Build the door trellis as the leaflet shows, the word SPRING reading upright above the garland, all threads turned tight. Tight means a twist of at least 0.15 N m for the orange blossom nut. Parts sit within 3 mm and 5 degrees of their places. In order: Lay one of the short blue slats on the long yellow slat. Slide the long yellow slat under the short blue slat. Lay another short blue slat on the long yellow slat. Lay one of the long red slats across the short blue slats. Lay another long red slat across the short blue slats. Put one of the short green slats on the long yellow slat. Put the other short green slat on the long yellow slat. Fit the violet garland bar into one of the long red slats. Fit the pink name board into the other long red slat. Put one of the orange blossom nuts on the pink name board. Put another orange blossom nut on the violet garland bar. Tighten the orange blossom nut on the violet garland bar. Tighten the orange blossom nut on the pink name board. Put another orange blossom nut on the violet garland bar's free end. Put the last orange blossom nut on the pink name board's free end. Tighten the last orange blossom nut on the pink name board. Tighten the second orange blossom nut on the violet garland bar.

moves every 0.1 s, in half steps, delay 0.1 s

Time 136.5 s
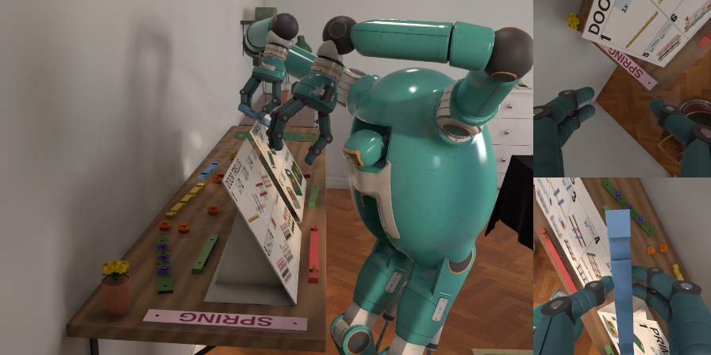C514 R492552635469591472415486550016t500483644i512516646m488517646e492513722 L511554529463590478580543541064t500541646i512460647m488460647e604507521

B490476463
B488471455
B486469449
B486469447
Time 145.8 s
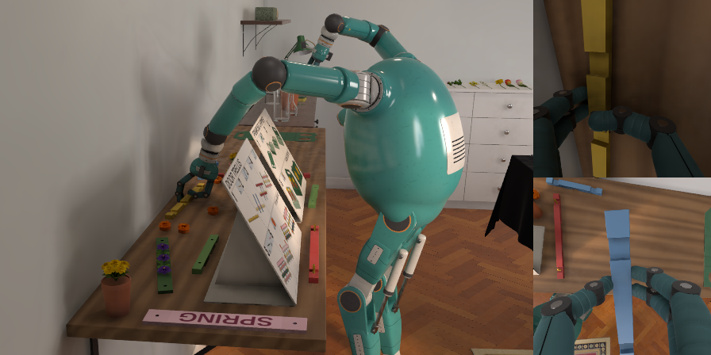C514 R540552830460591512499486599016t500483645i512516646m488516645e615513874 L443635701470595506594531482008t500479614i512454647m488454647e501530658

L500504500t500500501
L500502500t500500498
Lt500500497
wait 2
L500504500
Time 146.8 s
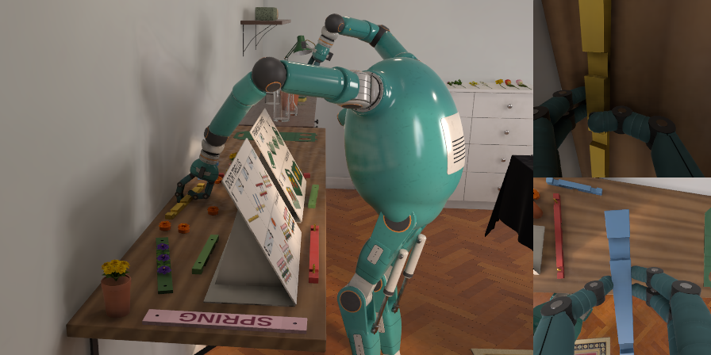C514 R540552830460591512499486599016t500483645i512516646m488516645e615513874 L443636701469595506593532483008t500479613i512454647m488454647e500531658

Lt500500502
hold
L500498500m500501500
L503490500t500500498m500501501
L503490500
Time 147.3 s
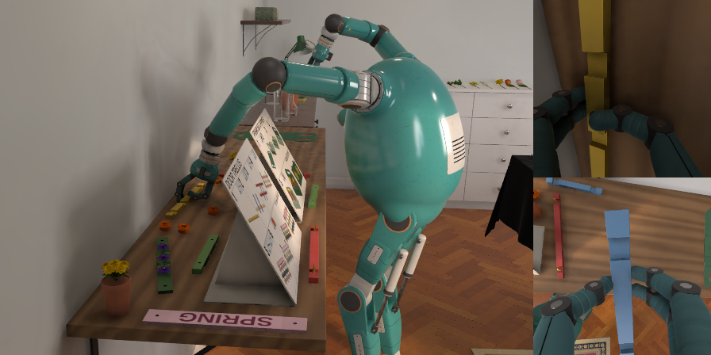C514 R540552830460591512499486599016t500483645i512516646m488516645e615513874 L443636701469595506593531483009t500479615i512454647m488453646e500531658

hold
hold
hold
L513500498
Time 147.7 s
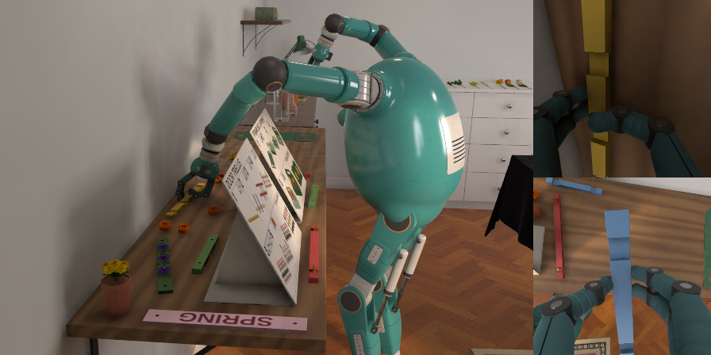C514 R540552830460591512499486599016t500483645i512516646m488516645e615513874 L444635701470595506593531482008t500479613i512454647m488454647e501530657

L528500495
L536500492t500500501
L534498493
L519484496t500500502
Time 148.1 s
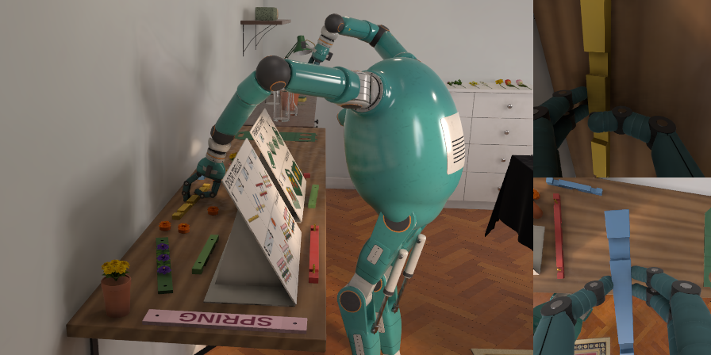C514 R540552830460591512499486599016t500483645i512516646m488516645e615513874 L449635699470595506593531482008t500479613i512454647m488454647e503530655

L506470498t500500502
L498462501t500500501
L496464501t500500498
L497476500
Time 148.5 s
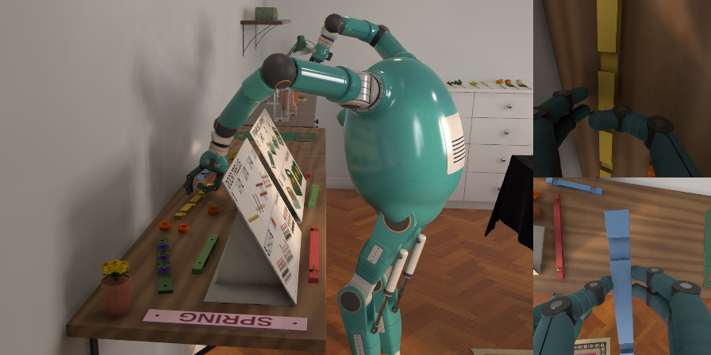C514 R540552830460591512499486599016t500483645i512516646m488516645e615513874 L451628699470595506593531482008t500479615i512454647m488454647e507528651

hold
hold
hold
L498490501503490498500t500528526i500519500m500519500
L498482501505480497500t500547533
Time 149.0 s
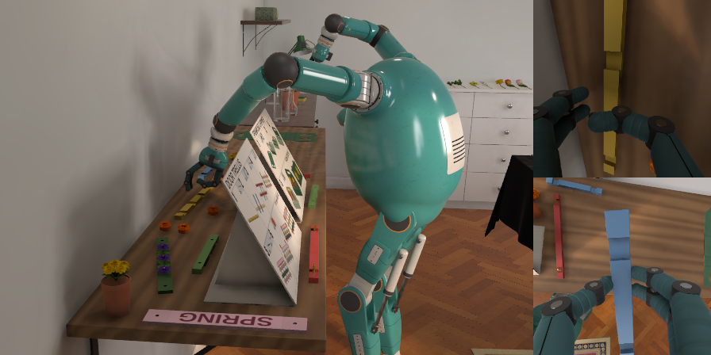C514 R540552830460591512499486599016t500483645i512516646m488516645e615513874 L451626699470595506594531482008t500479613i512454647m488454647e508527650

L497482500509464496500t500542527
L496486501514450492500t500527510
L494490499516444491500t500511502m500502500
L494492502516442491500
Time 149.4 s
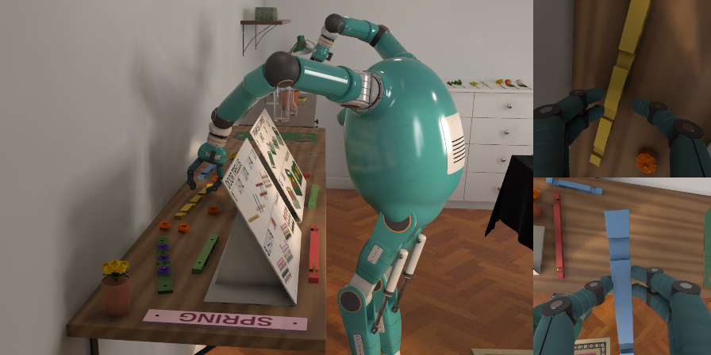C514 R540552830460591512499486599016t500483645i512516646m488516645e615513874 L450623699472596505596527510034t500523646i512472647m488472647e509526650

L494492502515440490500t500503500
L496492501515440490500
L496490501513440491500t500501500
L496490501511440492500
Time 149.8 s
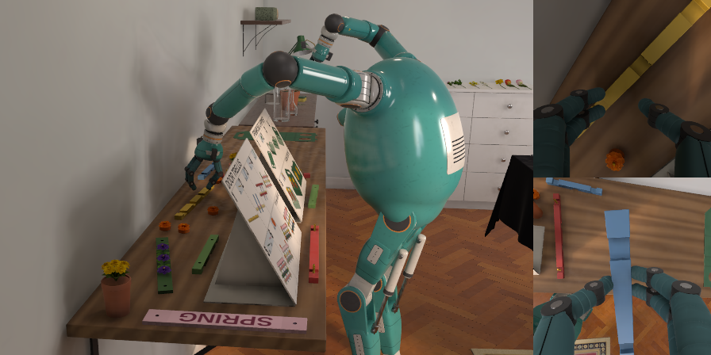C514 R540552830460591512499486599016t500483645i512516646m488516645e615513874 L449621700477597505583517553039t500528646i512472647m488472647e508526651

L494492502511438492500
L496492501511438492500
L496490501511440492500e494494512
L496490501510440490500
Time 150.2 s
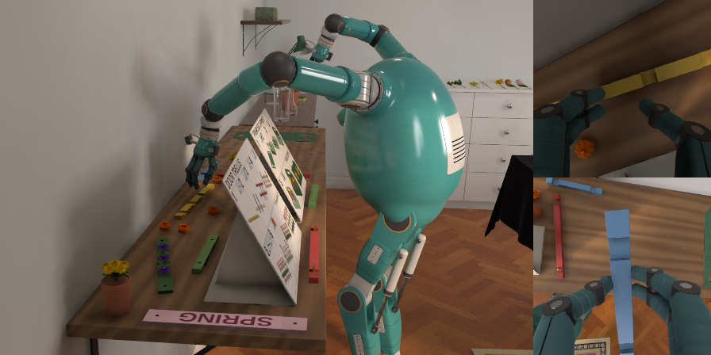C514 R540552830460591512499486599016t500483645i512516646m488516645e615513874 L448619700481598503550507586039t500528645i512473647m488472647e507527652

L494490502509438491500
L496494501509438491500
L496492501507438493500
L496490501507438493500
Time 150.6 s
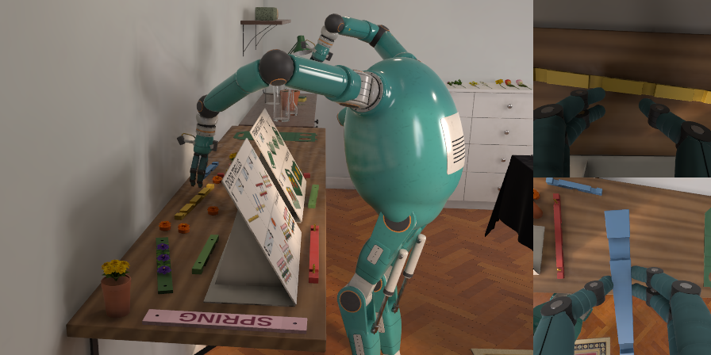C514 R540552830460591512499486599016t500483645i512516646m488516645e615513874 L447617700486599503505498600039t500528645i512473647m488472647e505526654

L494490502507438493500
L494492502504438492500
L494492502504438492500
L496492501504438492500
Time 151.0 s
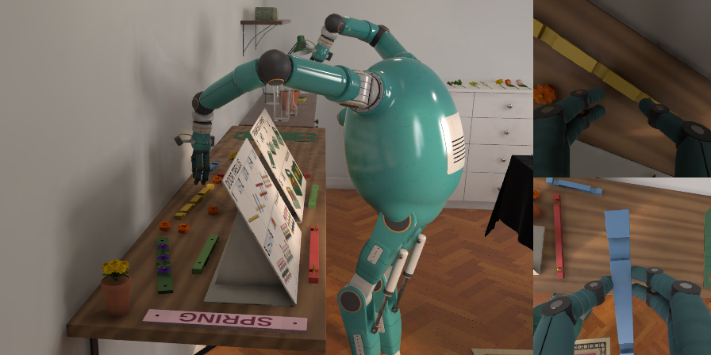C514 R540552830460591512499486599016t500483645i512516646m488516646e615513874 L446615700490600501459495591039t500528645i512473647m488472647e504526656

L496490501503438493500
L496490501503438493500e495496511
L494490502503438493500e494494512
L496494501501438494500e492496513
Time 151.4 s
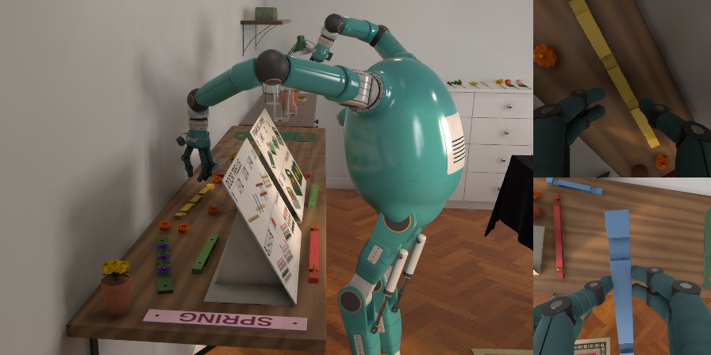C514 R540552830460591512499486599016t500483645i512516646m488516645e615513874 L445613700495600501422496562039t500528645i512473647m488472647e502526658

L496504501501444494500
L496514501501452494500
L497528500499468496500
L500536500499488498500
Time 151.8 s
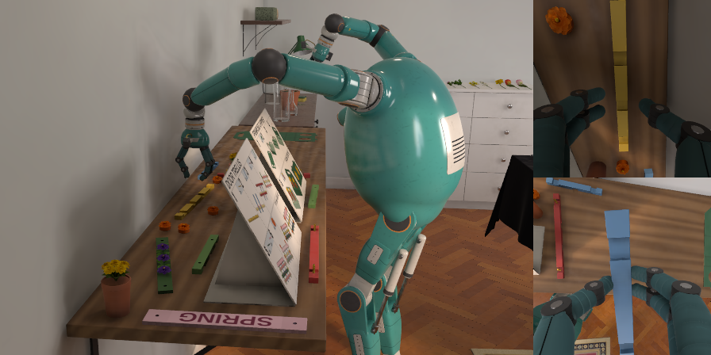C514 R540552830460591512499486599016t500483645i512516646m488516645e615513874 L444613701499600500403499524039t500528645i512473647m488472647e500526660

L500526500
hold
hold
hold
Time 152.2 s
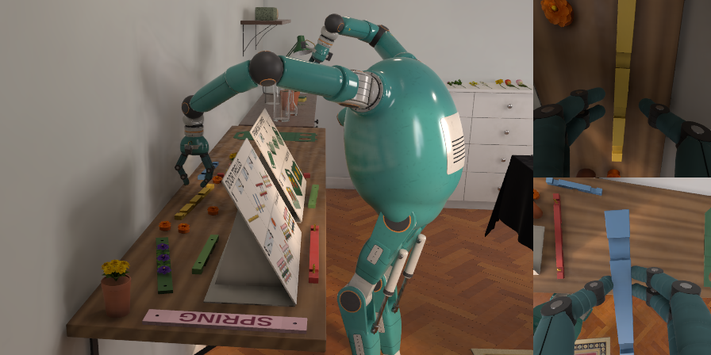C514 R540552830460591512499486599016t500483645i512516646m488516645e615513874 L444618701500600500402500519039t500528645i512473647m488472647e499527662

L500514500
L503532500
L503548500
L501556502501502502500
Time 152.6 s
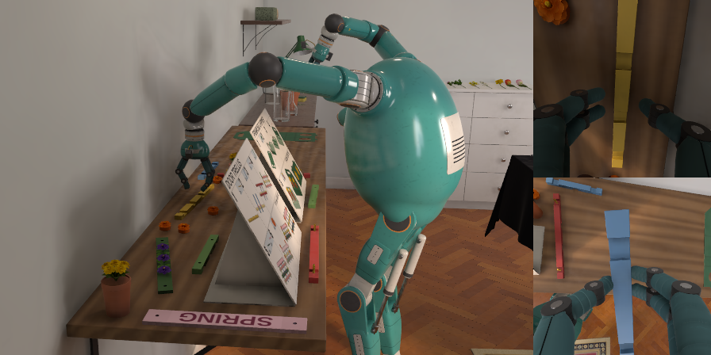C514 R540552830460591512499486599016t500483645i512516646m488516645e615513874 L445623701500600500402500519039t500528645i512473647m488472647e498528663

L501548502
L500534500
L500516500
L502506499
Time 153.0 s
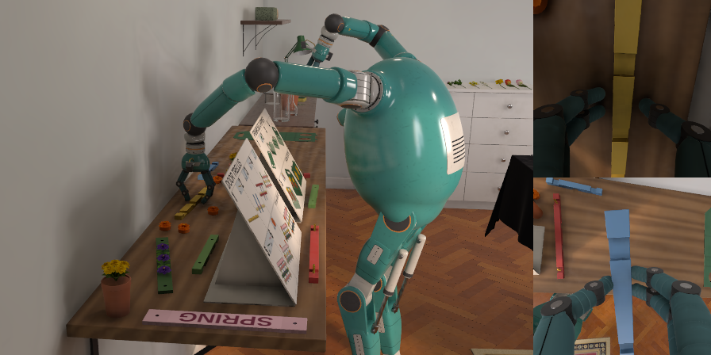C514 R540552830460591512499486599016t500483645i512516646m488516645e615513874 L445632701500600500402500520039t500528645i512473647m488473647e496532665

hold
L500504500i500499500
R500500503500502500500 Lt500496500i500504500m500504500
R501508519498510501500 L500502500t500488500i500511500m500512500
R502516538494522502500 L500500500t500488500i500511500
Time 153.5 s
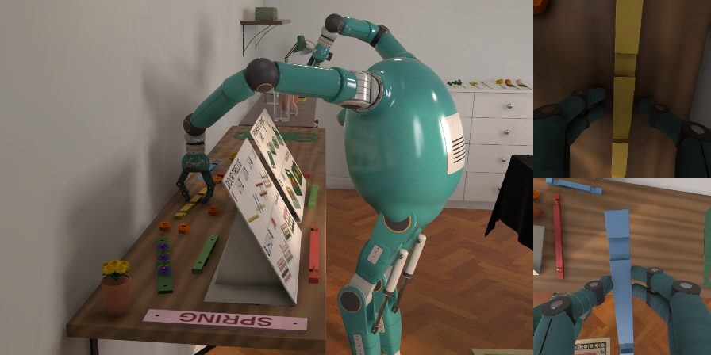C514 R540552831460591513500486599016t500483645i512516646m488516645e615513874 L445632701500600500402500520037t500528645i512473646m488473646e496532665

R503526564490538502500 Lt500497499i500502499m500502499
R503536585486552505500 Lt500488496i500509497m500509497
R506542596486556508500 Lt500481492i500515495m500515495
R508542599487558509500 Lt500475488i500520493m500520493
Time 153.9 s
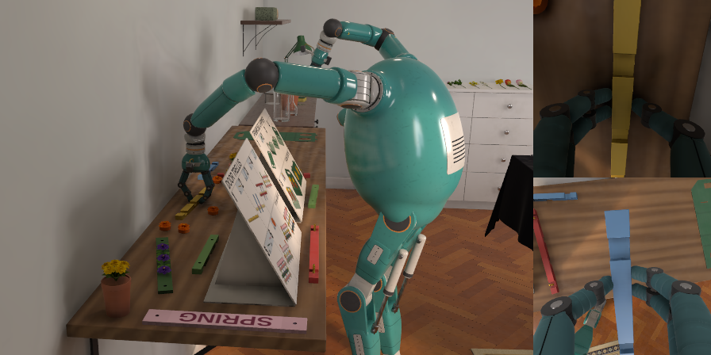C514 R541558844462591516527494596016t500483645i512516646m488516645e622517877 L445632701500600500402500520020t500518645i512481646m488481646e496532665

R508542599487560509500 Lt500476488i500520492m500520492
R507544600487560509500e536518506 Li500519492
R505542599488558511500e532514504 Lt500478489i500518493m500518493
R506538589491552511500 L500496500t500479490
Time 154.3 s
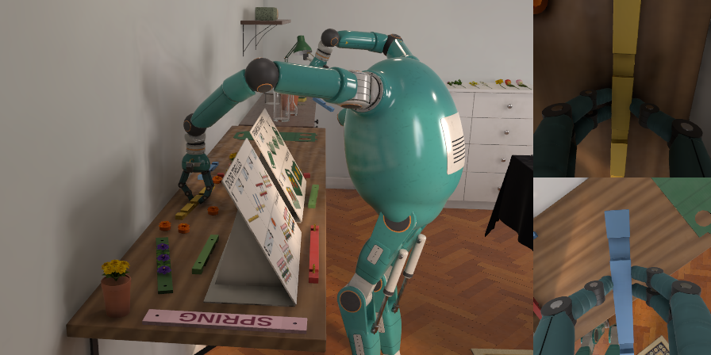C514 R542568866465591523566506575016t500483645i512516646m488516645e631522880 L445632701499600500402499520016t500516644i512483646m488483646e496532665

R505532567492540510500 L500480500
R503520547495528506500 L502456503i500517493m500517493
R502510523500514503500 L510432515t500480491i500517494
L521416530e517464486
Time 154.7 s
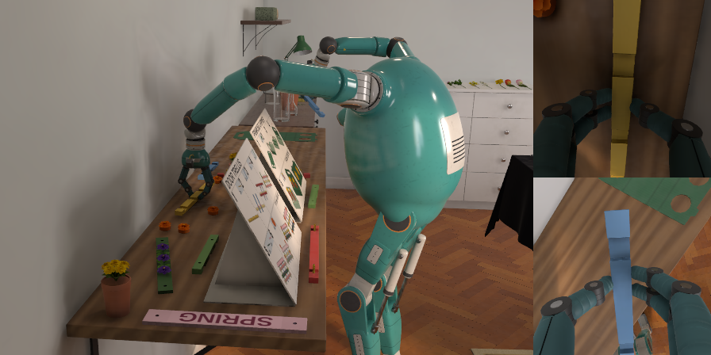C514 R544574881467590528585515550016t500483645i512516646m488516645e635525881 L445627701499600500402499520016t500516644i512483646m488483646e497530663

R500500497500500500500 L528410544m500517494
L536412555499498498500
R500498500 L541412559
L541412559
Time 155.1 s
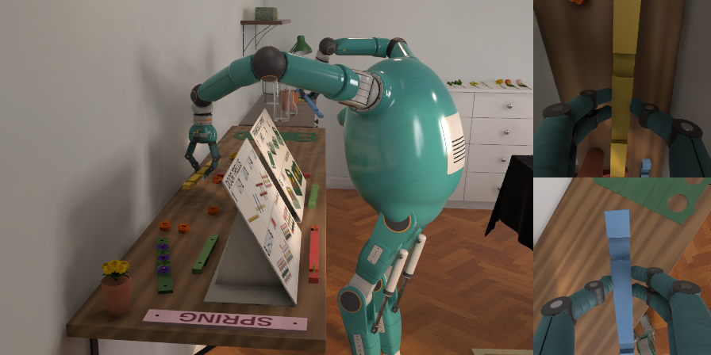C514 R544575882468590529586516548016t500483645i512516646m488516645e635526881 L451608710499600500402499519016t500516644i512483646m488483646e501523661

L540414560500498500500t500481492i500516494m500516494
L540416560t500482492i500515494m500515494
L540414560500498497500
L541416562
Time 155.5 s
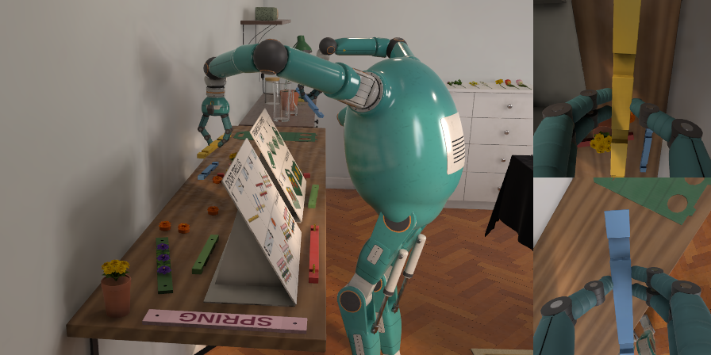C514 R544575882468590529586516548016t500483645i512516646m488516645e635526881 L460589723499600500402499518016t500516645i512483646m488483646e501519662

L544420567e494466536
L548428572500498500500e492462545
L551438577
L554448582499498498500
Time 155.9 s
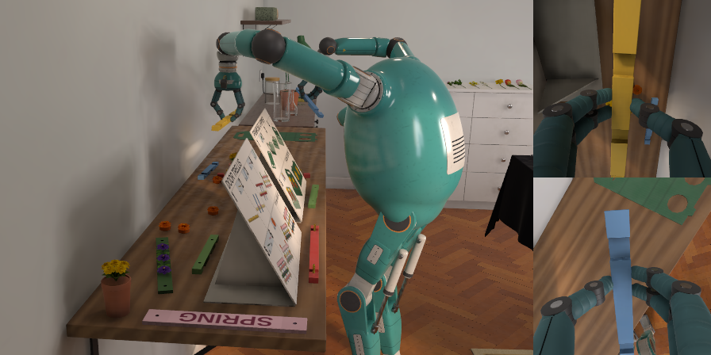C514 R544575882468590529586516548016t500483645i512516646m488516645e635525881 L469571738500600500401500517016t500516645i512483646m488483646e500512670

L557456585
L559466588502498499500
L561474591e497466576
L561480591500498500500
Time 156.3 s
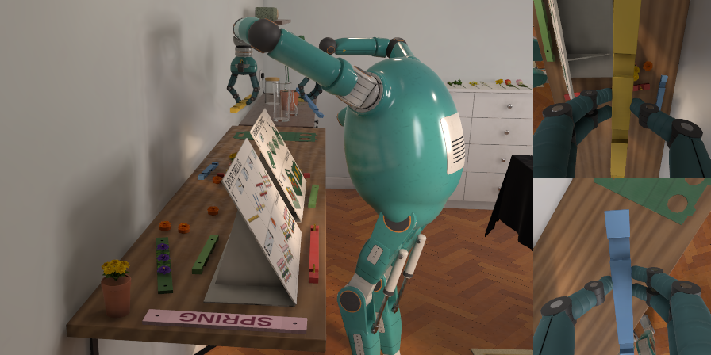C514 R544575882468590529586516548016t500483645i512516646m488516645e635526881 L482561757500600500401500515016t500516645i512483646m488483646e497505684

L562486593500496500500
L562492593
L562494596502498499500
L564498595e516482593
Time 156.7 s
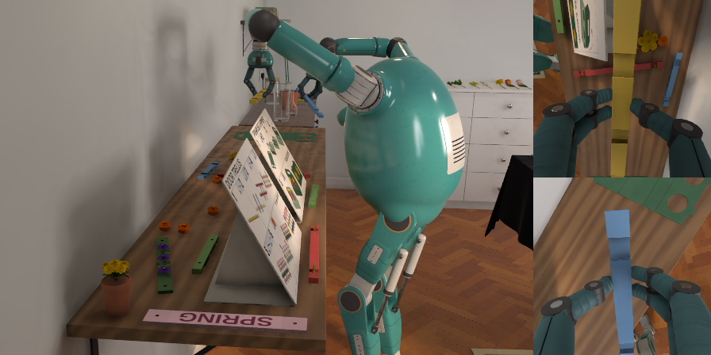C514 R544575882468590529586516548016t500483645i512516646m488516645e635525881 L496558777500600499401500513016t500516645i512483646m488483646e497499703

L562500593500498500500e522486594
L562500593e529488594
L562504593502498499500
L562510593
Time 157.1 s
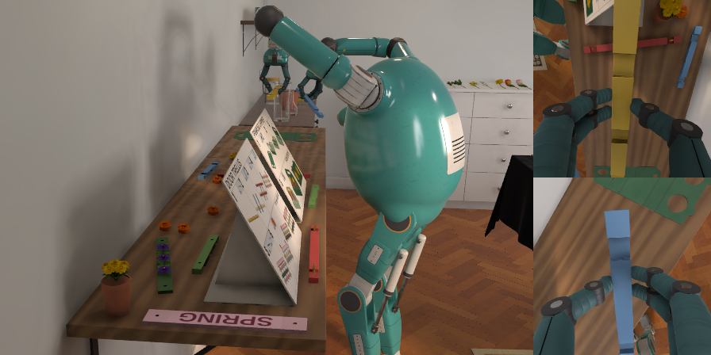C514 R544575882468590529586516548016t500483645i512516646m488516645e635525881 L509558798500600499401500512016t500516645i512483646m488483646e502496724

L559528588500498500500
L556544583
L544566570503498500500
L535586554
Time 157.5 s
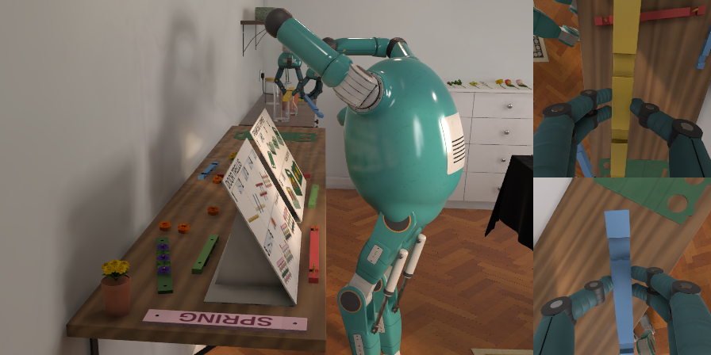C514 R544575882468590529586516548016t500483645i512516646m488516645e635525881 L523564818500600499401500511016t500516645i512483646m488483646e510499745

L522600536
L512606521
L506610508t500483492
L502614503
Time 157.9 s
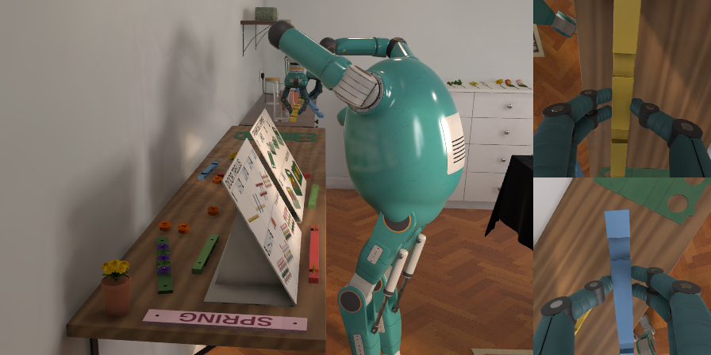C514 R544575882468590529586516548016t500483645i512516646m488516645e635525881 L528585827500600500400500510016t500516645i512483646m488483646e512509756

L500612500
L502612499
L500606500
L499600498e503552522
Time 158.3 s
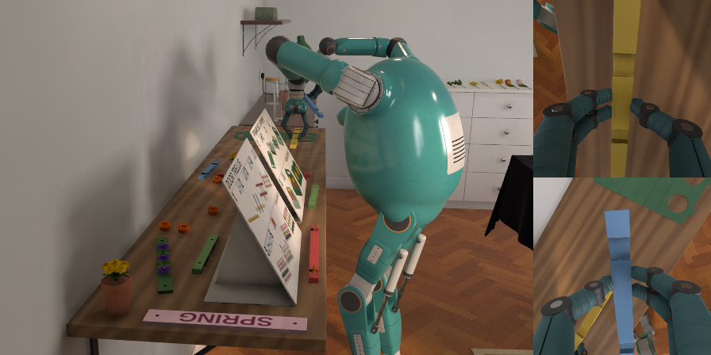C514 R544575882468590529586516548016t500483645i512516646m488516645e635525881 L529610827500600500401500510016t500517645i512483646m488483646e510522761

L499576498
L500550500
L500524500
hold
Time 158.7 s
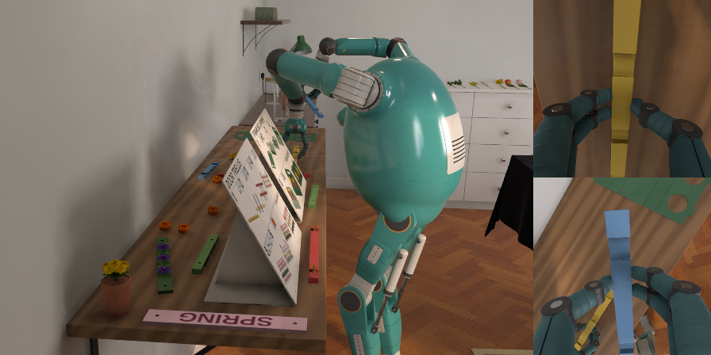C514 R544575882468590529586516548016t500483645i512516646m488516645e635525881 L528627827500600500400500510016t500517645i512483646m488483646e511532765

hold
hold
L498502501500498500500
L498506501499498498500
L498510501500500497500
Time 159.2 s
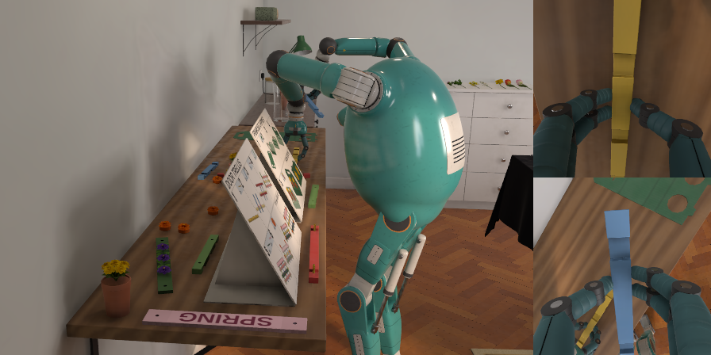C514 R544575882468590529586516548016t500483645i512516646m488516645e635525881 L528628827500600500400500509016t500517645i512483646m488483646e511532765

L498510501500500497500
L497510500
L500512500
L500512500
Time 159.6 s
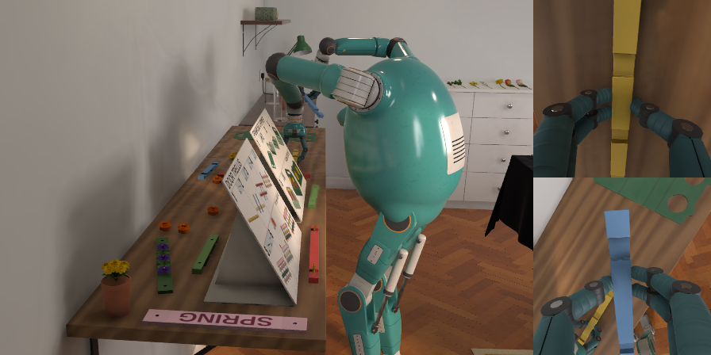C514 R544575882468590529586516548016t500483645i512516646m488516645e635526881 L528630827502600500400502509016t500517645i512483646m488483646e510535765

L500508500
L500504500
hold
hold
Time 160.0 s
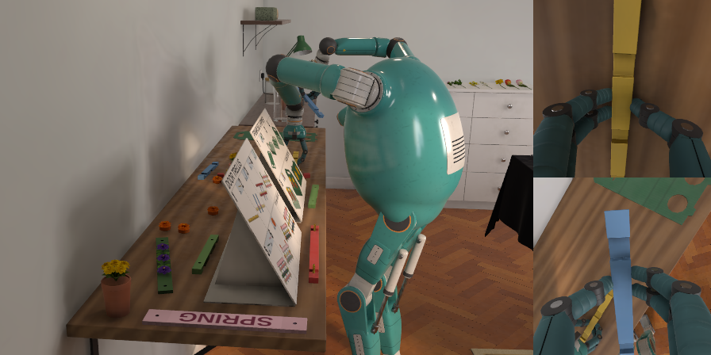C514 R544575882468590529586516548016t500483645i512516646m488516645e635525881 L528632827502600500400502509017t500517645i512483646m488483646e510536765

Lt500488495i500511496m500511496
L500500500t500496499i500503499m500503499
Lt500501500i500499500m500499500
Lt500502500i500498500m500498500
Lt500503500i500497500m500497500
L500496500t500505500i500496500m500496500
L500480500t500515500i500487500m500487500
L497462500500504500500t500521500i500481500m500481500
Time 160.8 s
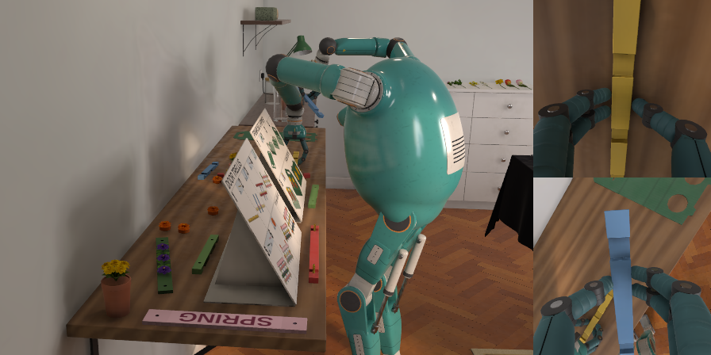C514 R544575882468590529586516548016t500483645i512516646m488516645e635526881 L528632827502600500400502509026t500522645i512479646m488479646e510536765

L485452493501518502500
L472454485500534503500t500510500i500490500m500490500
L460468481501548504500
L452486480501558504500
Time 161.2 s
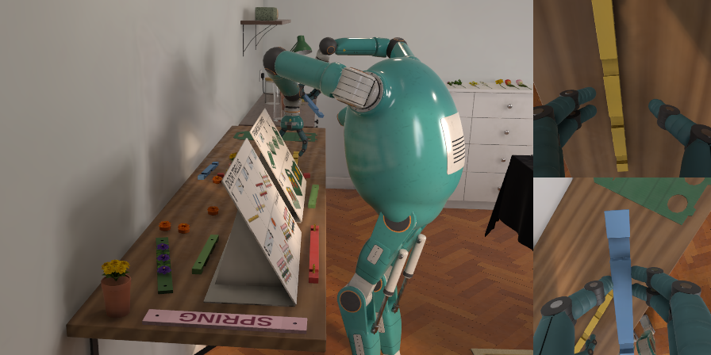C514 R544575882467590529586516548016t500483645i512516646m488516645e635525881 L524622825500600500404500527062t500540645i512461646m488461647e508530761

L450494477499562506500
L450494477499564508500
L451492478499564508500
L451494478497562507500
